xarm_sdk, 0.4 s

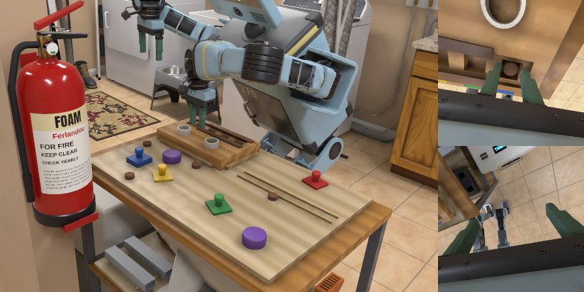R 394 -271 1016, 0 0 -100, 0 -100 0, 110. L 381 20 855, 0 0 -100, 18 -98 0, 32. Base. Camera 1115 1125 1415, -54 -72 -44, -81 58 5
right.set_servo_cartesian([394.1, -271.2, 1016.5, -180.0, 0.0, 0.0])
right.set_gripper_position(850)
left.set_servo_cartesian([380.7, 19.7, 854.6, -179.8, 0.0, 10.5])
left.set_gripper_position(250)
base.move(0.0, 0.0, 0.0)

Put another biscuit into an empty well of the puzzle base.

right.set_servo_cartesian([394.3, -271.2, 1016.1, -180.0, 0.0, 0.0])
left.set_servo_cartesian([385.5, 20.3, 882.5, -179.9, -0.4, 10.5])
left.set_gripper_position(281)
base.move(-0.1, 0.2, 0.0)
